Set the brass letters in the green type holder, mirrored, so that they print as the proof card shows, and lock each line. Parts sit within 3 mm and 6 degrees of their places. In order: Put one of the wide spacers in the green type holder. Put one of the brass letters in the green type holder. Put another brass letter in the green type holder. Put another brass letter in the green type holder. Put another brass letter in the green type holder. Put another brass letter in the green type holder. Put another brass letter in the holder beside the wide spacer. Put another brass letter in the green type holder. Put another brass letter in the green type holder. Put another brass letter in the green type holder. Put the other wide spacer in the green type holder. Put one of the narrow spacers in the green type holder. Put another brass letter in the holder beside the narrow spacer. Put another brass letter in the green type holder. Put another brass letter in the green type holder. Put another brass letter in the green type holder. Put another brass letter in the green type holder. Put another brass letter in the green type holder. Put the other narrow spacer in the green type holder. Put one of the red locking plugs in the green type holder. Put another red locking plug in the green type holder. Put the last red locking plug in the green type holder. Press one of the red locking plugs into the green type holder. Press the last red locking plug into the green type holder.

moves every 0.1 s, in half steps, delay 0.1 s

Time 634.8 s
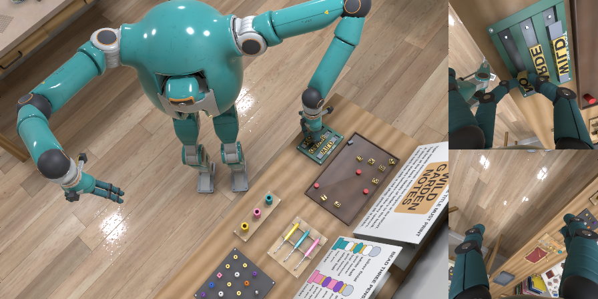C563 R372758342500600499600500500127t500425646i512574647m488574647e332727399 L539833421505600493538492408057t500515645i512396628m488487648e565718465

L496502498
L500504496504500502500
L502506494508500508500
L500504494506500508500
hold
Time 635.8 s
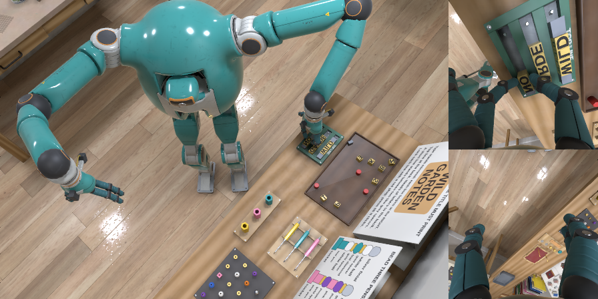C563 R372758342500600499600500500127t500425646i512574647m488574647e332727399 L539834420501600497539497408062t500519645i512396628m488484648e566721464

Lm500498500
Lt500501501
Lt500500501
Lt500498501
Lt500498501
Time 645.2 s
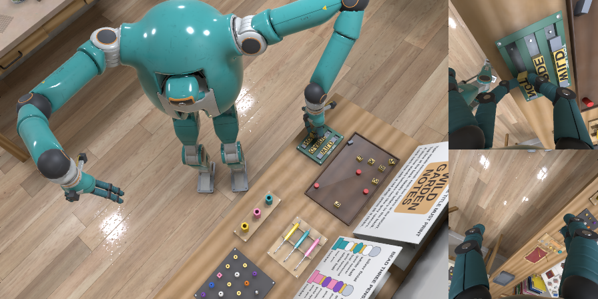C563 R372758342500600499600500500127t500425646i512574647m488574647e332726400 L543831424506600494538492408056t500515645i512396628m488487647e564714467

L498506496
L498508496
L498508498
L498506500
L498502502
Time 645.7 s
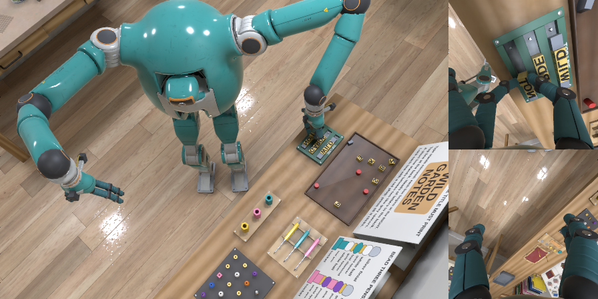C563 R372758342500600499600500500127t500425646i512574647m488574647e332726400 L542833424506600494538492408056t500515645i512396628m488487647e565716466

L498502502
L498504500
L498504498502500502500
L500504496504500504500
L500504494504500506500
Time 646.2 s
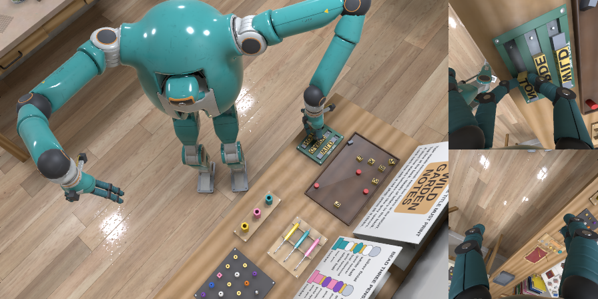C563 R372758342500600499600500500127t500425646i512574647m488574647e332726400 L542834423505600495538494408056t500515645i512396628m488487647e565718466

hold
hold
L500498500
hold
Lt500505499m500496499
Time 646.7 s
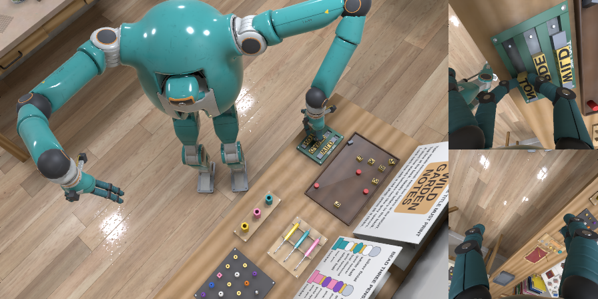C563 R372758342500600499600500500127t500425646i512574647m488574647e332726400 L542834423503600496538495408056t500515645i512396628m488487648e566718466

Lt500504499
hold
Lt500506500m500496501
Lt500506501m500498501
Lt500506502
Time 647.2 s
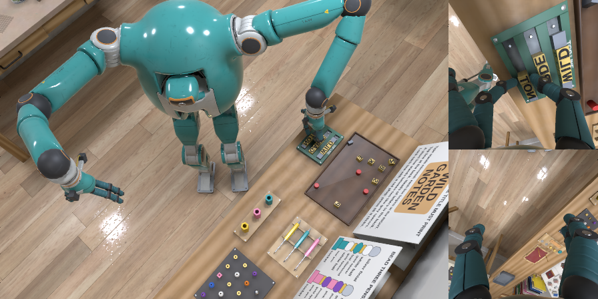C563 R372758342500600499600500500127t500425646i512574647m488574647e332726400 L541834423503600496538495408064t500521644i512396628m488482647e566718466

hold
Lt500502503
Lt500500502
Lt500499502
Lt500499501
Lt500500499
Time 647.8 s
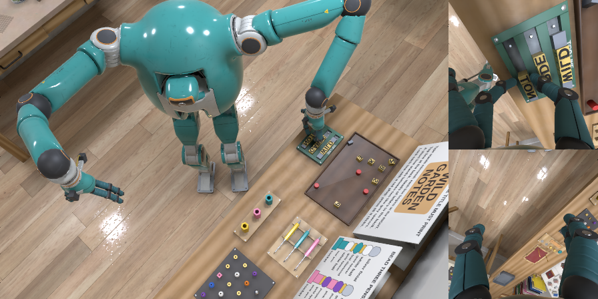C563 R372758342500600499600500500127t500425646i512574647m488574647e332726400 L542834423503600496538495408063t500519646i512396628m488482647e565718466

Lt500502499
L500498500t500504499
L500490500t500504499
L500482500t500504499
L502478498
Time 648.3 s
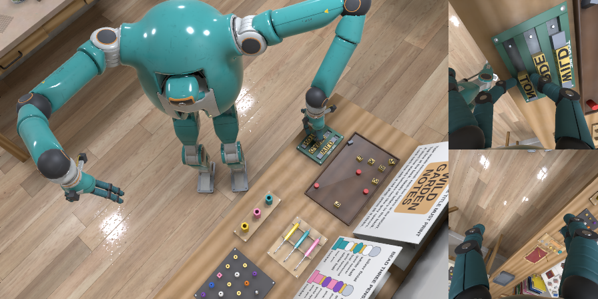C563 R372758342500600499600500500127t500425646i512574647m488574647e332726400 L542832423503600496538495408065t500522645i512396628m488482647e565716466

L514480492t500499501
L532486481502504502500m500499499
L557492465504508502500t500498501
L585492449504510502500
L601494438506512504500
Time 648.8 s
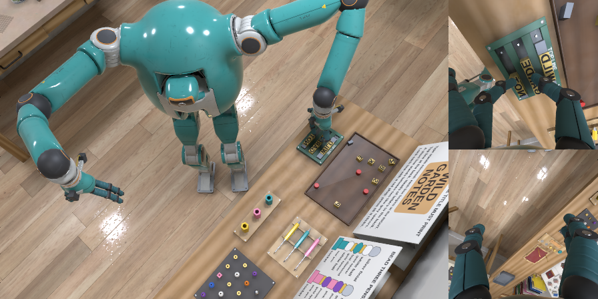C563 R372758342500600499600500500127t500425646i512574647m488574647e332726400 L551828417502600498535497406065t500521645i512396628m488481647e564715466

L603498434506514504500
L597506438506512504500
L591512445504512504500
L573512457504510502500
L550510469504506500500
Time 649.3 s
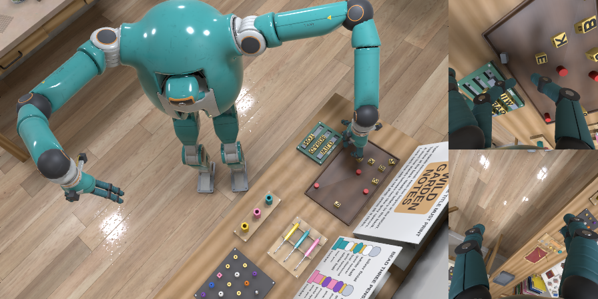C563 R372758342500600499600500500127t500425646i512574647m488574647e332726400 L575829402497600503525503403065t500521645i512396628m488481647e569728462

L528506484
L512504494
L504504498
hold
hold
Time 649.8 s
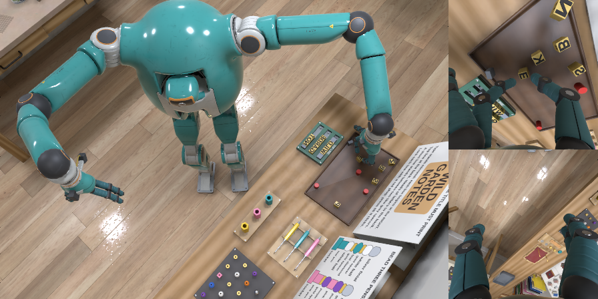C563 R372758342500600499600500500127t500425646i512574647m488574647e332726400 L582830398497600505522505403065t500521645i512396628m488481647e570735459

hold
L500510502
L502520502500502500500
L502522500
L500516498
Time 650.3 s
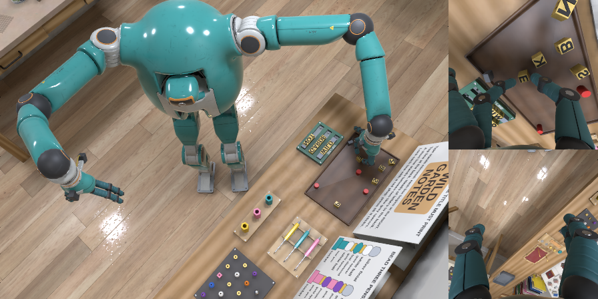C563 R372758342500600499600500500127t500425646i512574647m488574647e332726400 L582834398497600505522505402065t500521645i512396628m488481647e570737458

L500508500
L500502500
L500500500
hold
Lt500495500m500503501
hold
Lm500503501
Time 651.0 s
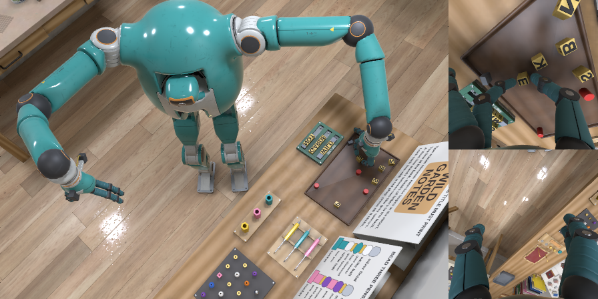C563 R372758342500600499600500500127t500425646i512574647m488574647e332726400 L582835398497600505522505402062t500519645i512396628m488482647e570738458

Lm500505500
Lt500499500m500505499
Lm500506499
Lm500506499
Lt500498500m500506499
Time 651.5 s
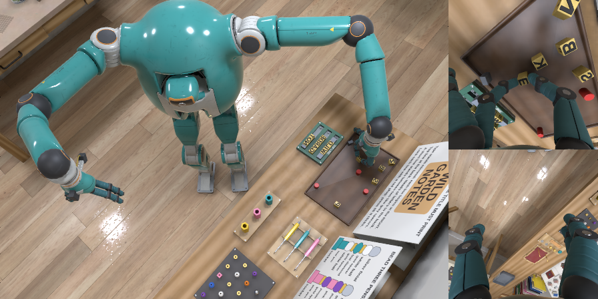C563 R372758342500600499600500500127t500425646i512574647m488574647e332726400 L582835398497600505522505402058t500517646i512396628m488486647e570738458

Lt500496499m500507498
Lt500495498m500508497
Lt500494498
Lt500493497
hold
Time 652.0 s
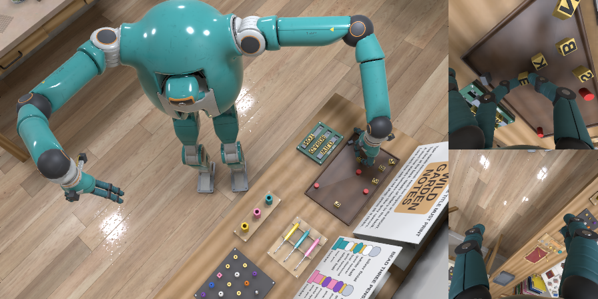C563 R372758342500600499600500500127t500425646i512574647m488574647e332726400 L582835398497600505522505402057t500516646i512396628m488487648e570738458

L500498500
L500488500
L500476500
L498468500
L494466502500502500500
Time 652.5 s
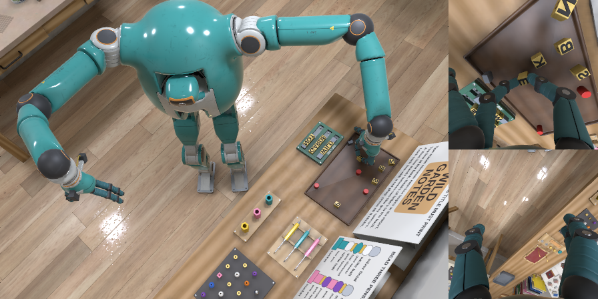C563 R372758342500600499600500500127t500425646i512574647m488574647e332726400 L582831398497600504522505403056t500515645i512396628m488487648e570735459

L488476508500518500500
L480488514502542502500
L468492523506570502500
L456492529506590502500
L452492531506600502500
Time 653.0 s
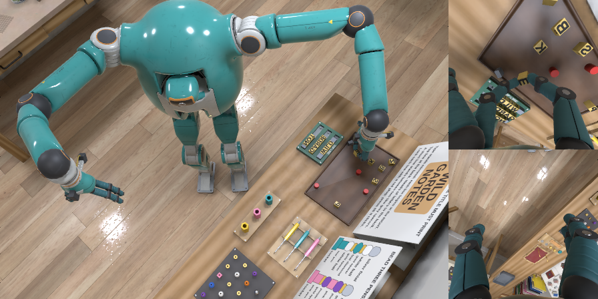C563 R372758342500600499600500500127t500425646i512574647m488574647e332726400 L576827402499600508482507402056t500515645i512396628m488487648e569729461

L450492531508602500500
L450494531508602500500
L451496533506602498500
L451498535504602498500
L451498535504602498500
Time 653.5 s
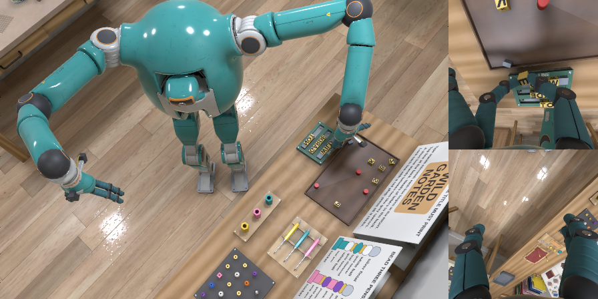C563 R372758342500600499600500500127t500425646i512574647m488574647e332726400 L563825411510599509409513460056t500515645i512396628m488487648e566721464

L451500535504602496500
L451504535502602496500
L451506535502602496500
L455504533500596496500e490480514
L470502520498564498500e492486510
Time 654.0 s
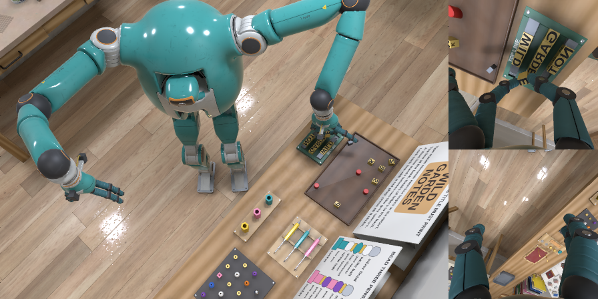C563 R372758342500600499600500500127t500425646i512574647m488574647e332726400 L550826420519598497417518553056t500515645i512396628m488487648e563713467

L486502508498528500500
L494502506500512500500
L494502504500512500500
L494500504500512498500
L494500504500512498500
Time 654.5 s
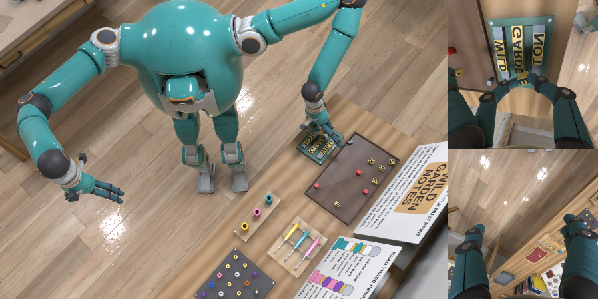C563 R372758342500600499600500500127t500425646i512574647m488574647e332726400 L547826422519598491434520573056t500515645i512396628m488487648e563712467

L496500504500512500500
L496500504500512500500
L494502504500512500500
L494502506500512500500
L498500506498510498500e492486492
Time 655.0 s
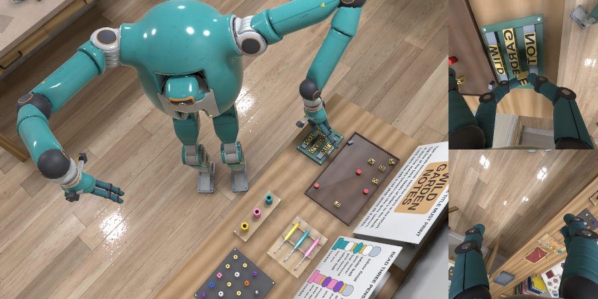C563 R372758342500600499600500500127t500425646i512574647m488574647e332726400 L545827423518598488443520580056t500515645i512396628m488487648e562711467

L500498504498510496500e482470474
L496500504500512498500e473464456
L496498502498514498500e457454437
L494498504498516500500e441448419
L494500504500516500500e426454401
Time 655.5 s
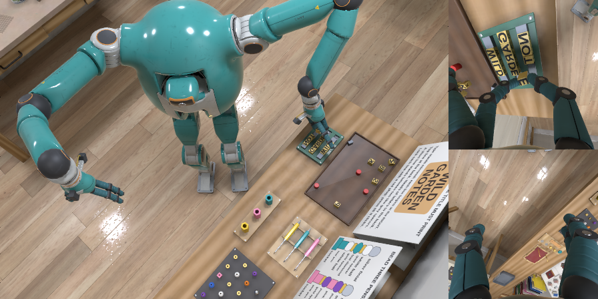C563 R372758342500600499600500500127t500425646i512574647m488574647e332726400 L545826424519597485453523585056t500515645i512396628m488487648e556703458

L490506506502514500500e426472397
L488518508504510502500e467504437
L492526504e512526482
L500520500e524524504
L500510500e516512508
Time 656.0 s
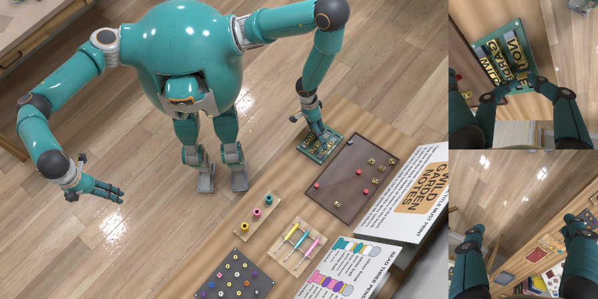C563 R372758342500600499600500500127t500425646i512574647m488574647e332727399 L542831425517597484462521590056t500515645i512396628m488487648e546701440

hold
hold
hold
hold
hold
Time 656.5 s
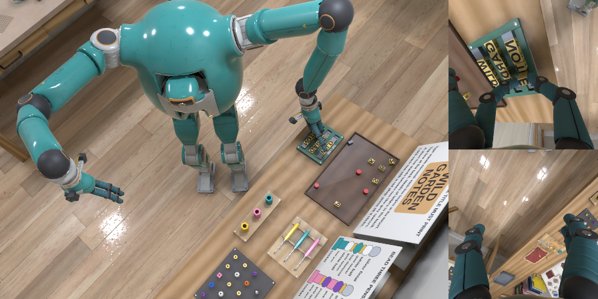C563 R372758342500600499600500500127t500425646i512574647m488574647e331727399 L542831425517597484462522590056t500515645i512396628m488487648e547701441

L500502498
L496504496
L494506496e506510502
L498506498e512512506
L500506498e514510508
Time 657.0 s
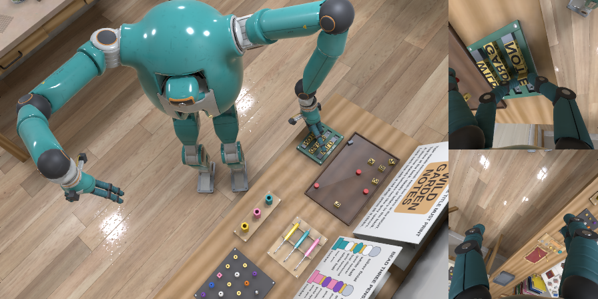C563 R372758342500600499600500500127t500425646i512574647m488574647e332727399 L541832424517597484462522590056t500515645i512396628m488487648e548703440

L498506500e512510508
L496502500e512506510
L496502500e512506510
L498502498502500502500e506504504
L500502496506500506500e494496494
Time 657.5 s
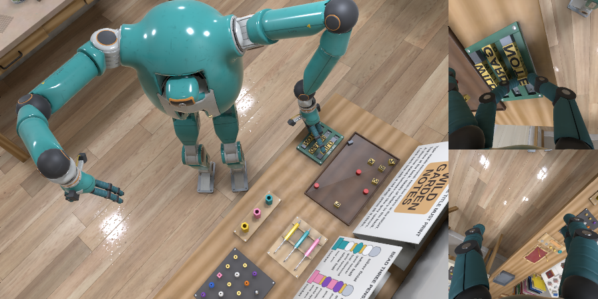C563 R372758342500600499600500500127t500425646i512574647m488574647e331727399 L541833424517597484462521590056t500515645i512396628m488487648e551705443

L502502494508500508500
hold
L500498498502500502500
hold
hold
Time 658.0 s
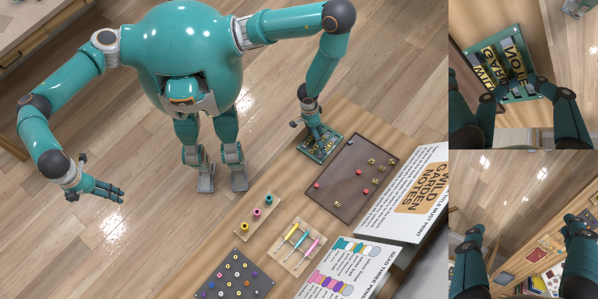C563 R372758342500600499600500500127t500425646i512574647m488574647e331727399 L541833424513599488461516591056t500515645i512396628m488487648e549703440

Lt500503500m500499500
Lt500505499m500496499
hold
Lt500505499m500496499
Lt500502500m500496500
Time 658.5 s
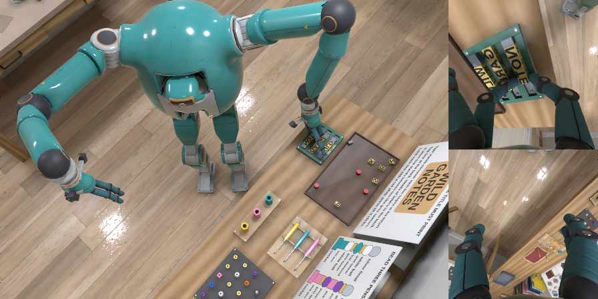C563 R372758342500600499600500500127t500425646i512574647m488574647e331727399 L541833423513599488461516591062t500520644i512396628m488484647e549703440

Lt500500501
L500502500
hold
hold
hold
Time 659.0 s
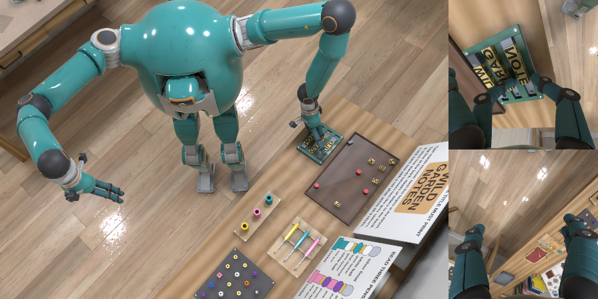C563 R372758342500600499600500500127t500425646i512574647m488574647e331727399 L541834423513599488461516591065t500521645i512396628m488481647e549704440

L496484504e502488516
L494472506e496474524
Re502496504 L494470506e488472522
L494478506500500500500
L496488502
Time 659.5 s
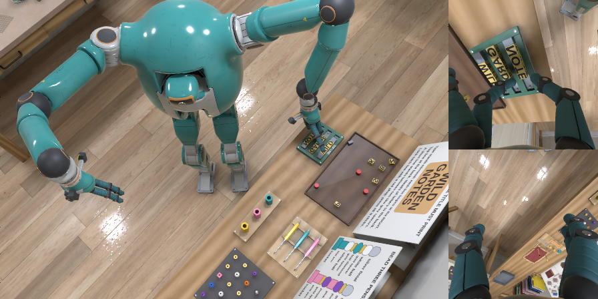C563 R372758342500600499600500500127t500425646i512574647m488574647e332726400 L539828425513599488461516591065t500521645i512396628m488480647e547698445

hold
hold
L500500502
hold
hold
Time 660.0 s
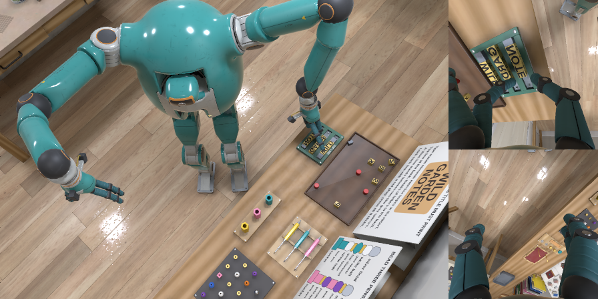C563 R372758342500600499600500500127t500425646i512574647m488574647e332726400 L539827425513598488461516591065t500521645i512396628m488480647e547698445

L502500498500498500500
L510496492498494498500
L522492486494488496500
L534490479492482494500e510502522
L544488475490478492500e514502528
L552484471488472490500e514502530
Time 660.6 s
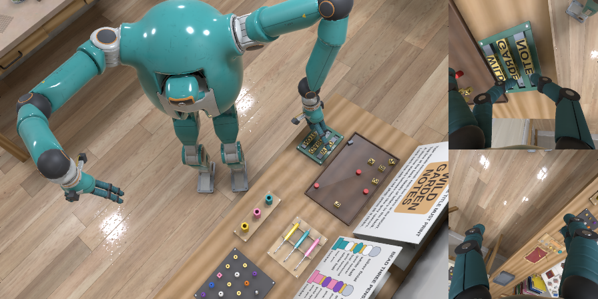C563 R372758342500600499600500500127t500425646i512574647m488574647e332727399 L545826421517597485452521585065t500521645i512396628m488480647e548697449

L556480469486466490500e517502534
L562478471486460492500e519506538
L564478475486458494500e521510540
L564480477486454494500e523514538
L562480481486452496500e523518538
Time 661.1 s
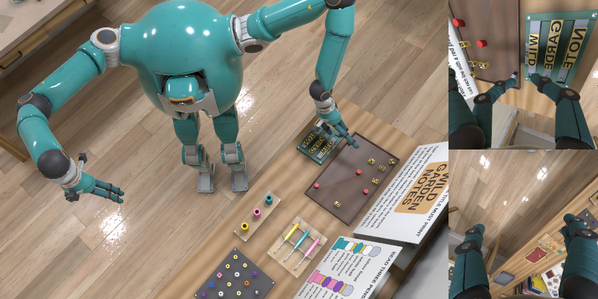C563 R372758342500600499600500500127t500425646i512574647m488574647e332726400 L562820414530594481428535560065t500521645i512396628m488480647e553699459

L554486485488452502500e525524536
L546488487490450504500e525528534
L538492489492450508500e524530530
L528500490492452512500e522532520
L520500490494454514500e522534518
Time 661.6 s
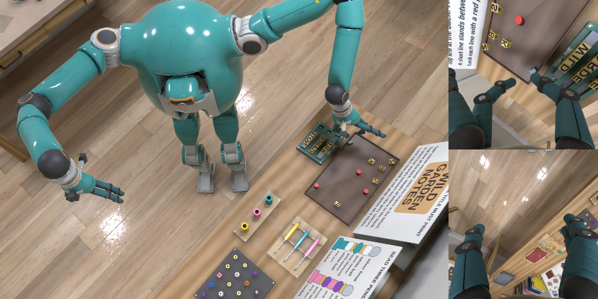C563 R372758342500600499600500500127t500425646i512574647m488574647e332726400 L575816410533594488408534516065t500521645i512396628m488480647e560706467

L508506488496458516500e522536512
L498506486498462518500e518534504
L492506484500466518500e516532500
L486504482500470520500e514530496
L482502480500474520500e512526494
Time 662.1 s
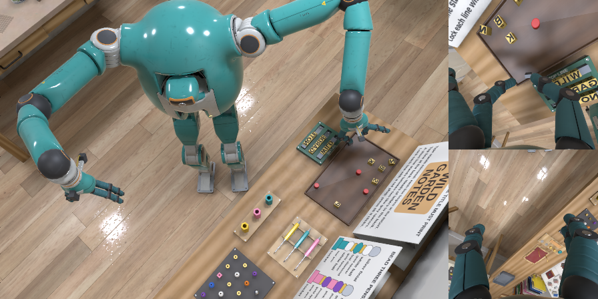C563 R372758342500600499600500500127t500425646i512574647m488574647e332727399 L575818407521598495404520483065t500521645i512396628m488480647e564714468

L480502480502478518500e510522492
L478502482502482516500e508520488
L480500482502486514500e506516490
L484498484500488512500
L486498490500492510500
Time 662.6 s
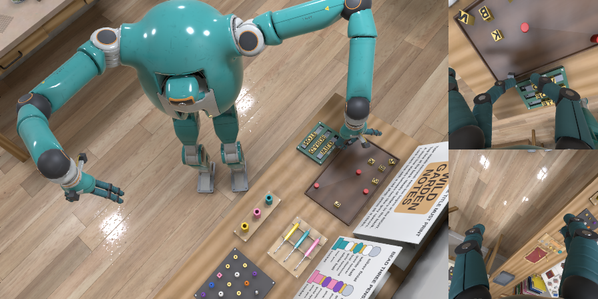C563 R372758342500600499600500500127t500425646i512574647m488574647e332726400 L568818402504600499407503463065t500521645i512396628m488480647e567720465

L492498494500494506500
L496500496
L498500498
hold
hold
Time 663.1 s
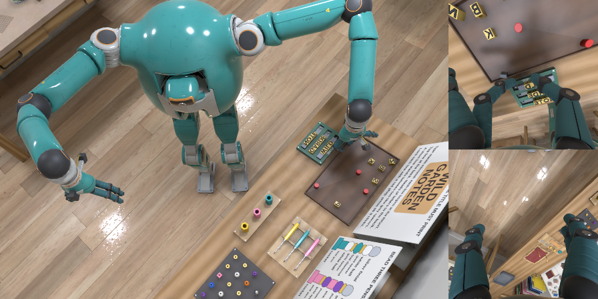C563 R372758342500600499600500500127t500425646i512574647m488574647e332726400 L567818400500600500409500460065t500521645i512396628m488480647e567721465

L508500500502480500500
L516502498502454500500
L526504494500426500500
L534504493500402498500
L538506493502392498500
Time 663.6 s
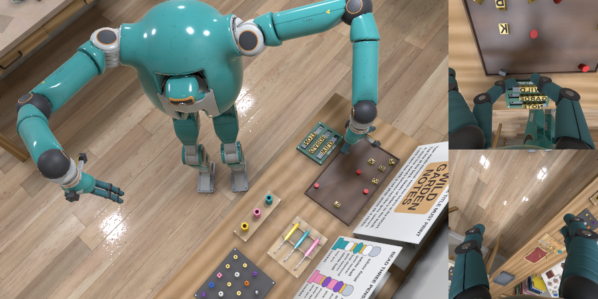C563 R372758342500600499600500500127t500425646i512574647m488574647e332726400 L572818399500600501441500419065t500521645i512396628m488480647e567722464

L538506491502390498500
L538506491502390500500
L538508493502392500500
L538510493502392498500
L538510493500390498500
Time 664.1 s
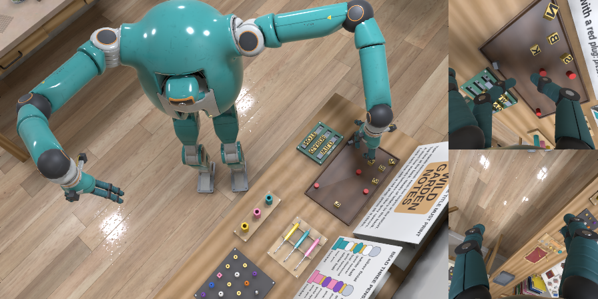C563 R372758342500600499600500500127t500425646i512574647m488574647e332726400 L582820397498600502540503409065t500521645i512396628m488480647e568727460

L538510493500390500500
L538512493500390500500
L538512493500390500500e502512486
L538514493500392500500e500510484
L538514491498390500500
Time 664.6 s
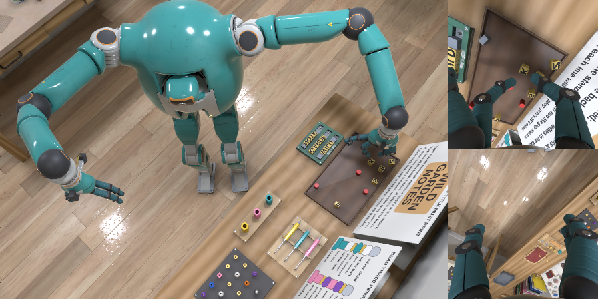C563 R372758342500600499600500500127t500425646i512574647m488574647e332727399 L593824395496600500599504489065t500521645i512396628m488480647e569731456

L538516493498390498500
L538516495500390498500
L536518493498392500500
L534518493498400500500
L530514496498412498500
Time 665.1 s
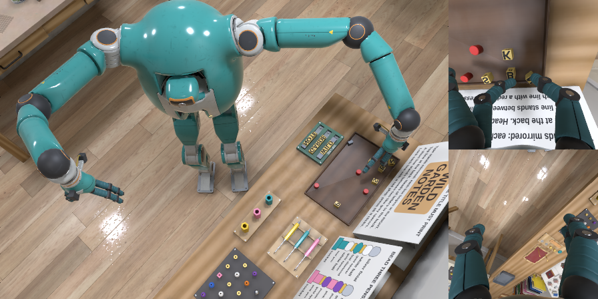C563 R372758342500600499600500500127t500425646i512574647m488574647e331726399 L603828393498600496562504578065t500521645i512396628m488480647e569736453

L522510496498434498500
L514506498500458500500
L506506498500480500500
L502504498
hold
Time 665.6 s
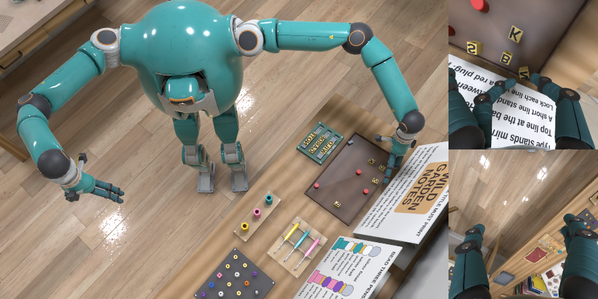C563 R372758342500600499600500500127t500425646i512574647m488574647e332726399 L606830392500600495531505595065t500521645i512396628m488480647e569739451

hold
hold
L500512502
L498524502500498500500
L498524502
L500518500
